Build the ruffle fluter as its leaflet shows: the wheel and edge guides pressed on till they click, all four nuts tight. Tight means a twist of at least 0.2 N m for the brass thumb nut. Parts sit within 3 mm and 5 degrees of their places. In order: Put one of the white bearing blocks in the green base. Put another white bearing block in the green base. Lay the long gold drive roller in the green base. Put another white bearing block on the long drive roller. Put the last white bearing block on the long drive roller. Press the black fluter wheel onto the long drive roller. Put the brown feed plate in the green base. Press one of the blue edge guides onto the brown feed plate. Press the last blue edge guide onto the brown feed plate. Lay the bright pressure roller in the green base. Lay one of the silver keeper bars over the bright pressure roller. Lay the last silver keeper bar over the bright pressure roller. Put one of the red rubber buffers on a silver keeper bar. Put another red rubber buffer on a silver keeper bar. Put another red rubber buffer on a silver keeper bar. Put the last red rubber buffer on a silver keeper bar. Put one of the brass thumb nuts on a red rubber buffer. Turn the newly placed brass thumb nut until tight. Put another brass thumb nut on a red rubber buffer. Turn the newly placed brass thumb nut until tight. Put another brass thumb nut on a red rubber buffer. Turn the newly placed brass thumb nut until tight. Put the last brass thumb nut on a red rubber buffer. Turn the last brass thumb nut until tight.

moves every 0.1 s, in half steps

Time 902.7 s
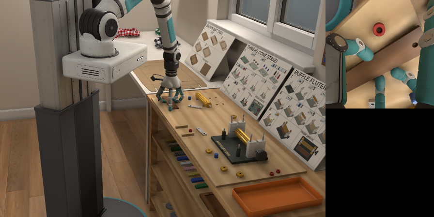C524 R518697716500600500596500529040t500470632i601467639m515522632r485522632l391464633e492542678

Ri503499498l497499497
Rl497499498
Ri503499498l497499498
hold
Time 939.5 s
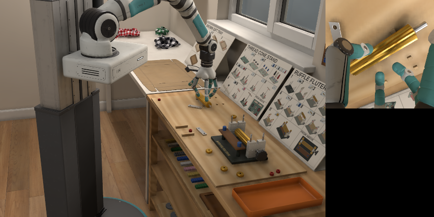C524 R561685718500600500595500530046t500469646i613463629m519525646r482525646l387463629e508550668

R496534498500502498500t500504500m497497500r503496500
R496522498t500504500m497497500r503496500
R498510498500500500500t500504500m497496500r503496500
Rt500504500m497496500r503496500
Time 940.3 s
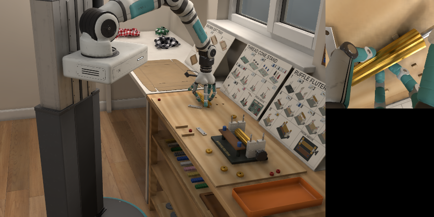C524 R561691718500600500596500529031t500476646i612463630m513519646r487519646l389464631e508554669

Rt500525484i493502506m487481486r514480486l507502506
Rt500524485i493502506m488482488r512481488l507502505
Ri494502505l506502505
Ri494502505m490482489l506502504
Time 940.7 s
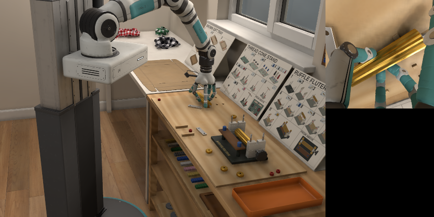C524 R561691718500600500596500529028t500477645i604466637m511519645r489519645l397467637e508555669

R498494500i494502504r510481488l506502504
hold
R498492500m491482489l505502503
Ri496502503r509480488l505502503
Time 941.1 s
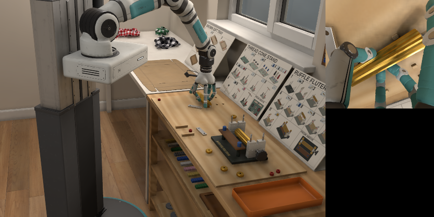C524 R561691718500600500596500529028t500477645i599468640m511519645r489519645l404469642e508554669

Ri495502503m491481489
Rl503501502
Rt500524485i505498496l494498495
Rm492481489l492497495
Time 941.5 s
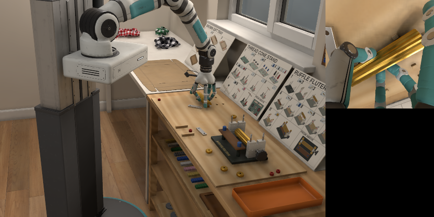C524 R561691718500600500596500529028t500477646i598468641m511518645r489518645l404469642e508554669

Ri508497494l492497494
Ri508498494l491497493
Ri508498493l493498494
Ri508498493l491497493
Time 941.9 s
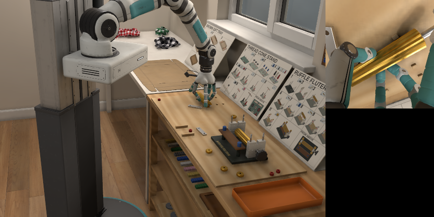C524 R561691718500600500596500529028t500477646i607466634m511518645r489518645l394466634e508554669

Ri506498495l494498494
hold
hold
hold
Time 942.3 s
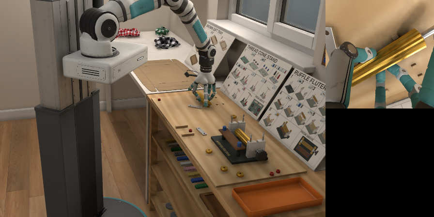C524 R561691718500600500596500529028t500477646i612464629m511518645r489518645l391465631e508554669

R498480498
R498462496
R502434482
R506414463
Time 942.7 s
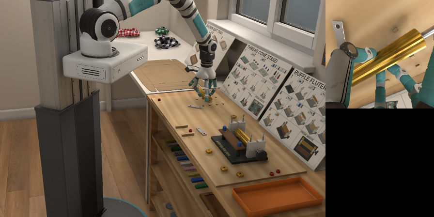C524 R561681715500600500596500529028t500477646i612464629m511518645r489518645l391465631e507548667

R516402438498500502500
R520406416
R524414399498502504500
R526426393499502506500
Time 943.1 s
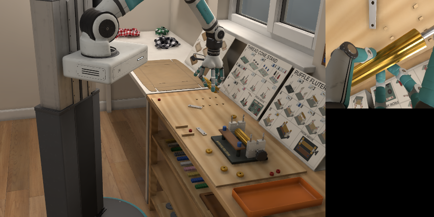C524 R566662696498600500596502529028t500477646i612464629m511518645r489518645l391465631e506531656

R528452391497500508500
R528476391495500509500
R528490391495502509500
R528494391497502510500
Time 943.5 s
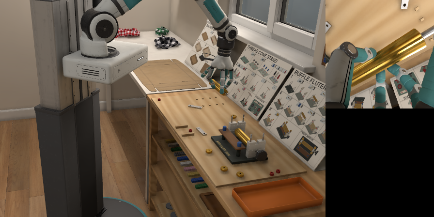C524 R572658673491600497596509528028t500477646i612464629m511518645r489518645l391465631e510525643

R529496391497500510500
R529496391495500511500
R528496393495500511500
R528496393495500513500
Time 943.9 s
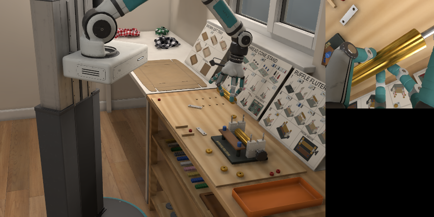C524 R579658649483598495594518528028t500477645i612464629m511518645r489518645l391465631e515527632

R528496393495502513500
R528498391495502513500
R528496391495500513500
R528496393495500515500
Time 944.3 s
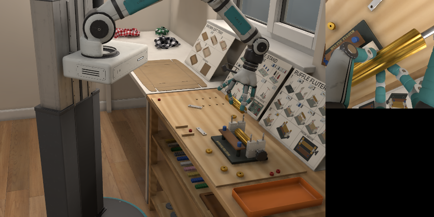C524 R585658625473596493592528526028t500477645i612464629m511518645r489518645l391465631e522533622

R528498393493500515500
R528506395493500515500
R523522409495502515500
R519538426495502511500
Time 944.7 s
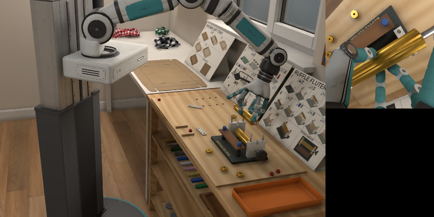C524 R591662604462592490589540524028t500477645i612464629m511518645r489518645l391465631e528546612

R511538451497500506500
R505526473
R499510490
R498500498498500500500
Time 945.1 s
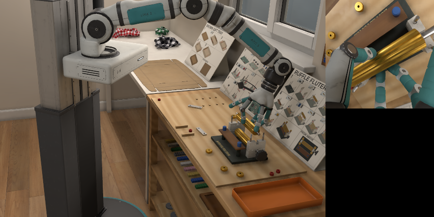C524 R592667598460591489588542524028t500477645i612464630m511518645r489518645l391465631e531555608

hold
hold
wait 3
R496498498
hold
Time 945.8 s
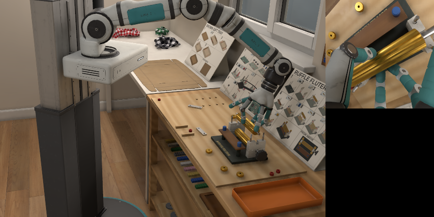C524 R592668599460591488588542524028t500477645i612464630m511518645r489518645l391465631e531555609

hold
hold
R498502498502500500500
R498508498
R498510498502502500500
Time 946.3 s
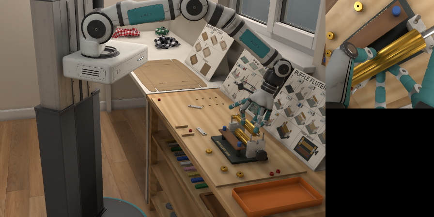C524 R592669598460591489587542524028t500477645i612464630m511518645r489518645l391465631e532556608

R498508498
R498510498
R498510498
R498512498
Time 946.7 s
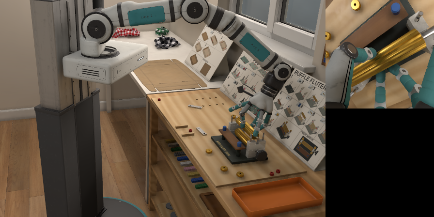C524 R592672598459591490588542524028t500477645i612464630m511518645r489518645l391465631e532559608

R498512500
R498510500
R498508500500500500500
R498508498
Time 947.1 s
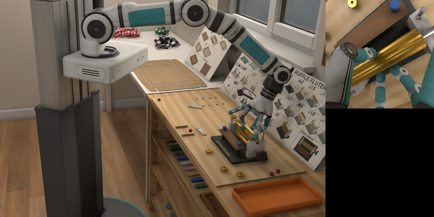C524 R592675598459591490588542524028t500477645i612464630m511518645r489518645l391465631e533561608

R498506498
R498502498
R498500500
hold
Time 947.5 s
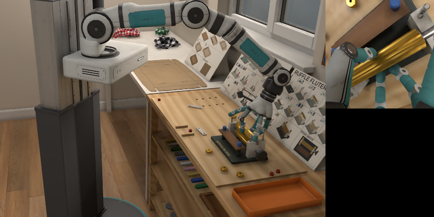C524 R592677598459591490588542523028t500477645i612464630m511518645r489518645l391465631e533563608

hold
R496500498t500513493m496490495r505490495l499500499
Rt500501500m500499500r500499500l500499500
Rt500499500m500501500r500501500l499500500
R496496500m500501500r499501500l499500500
R496486500t500500499m501500499l501500500
R498468498t500500499m501500500r499500500l501500500
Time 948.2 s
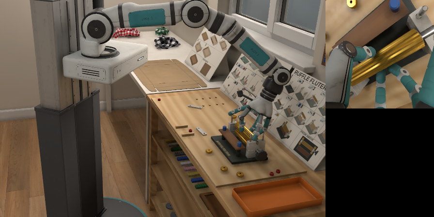C524 R592675598459591490588542524033t500475646i612464630m512521645r488521646l391465631e533562608

R498442498t500498499m502501499r499501499
R496426498t500499500m502501500r498501499
R496436498t500499501l499500499
R498458498t500498501m502502501r497502501l497499499
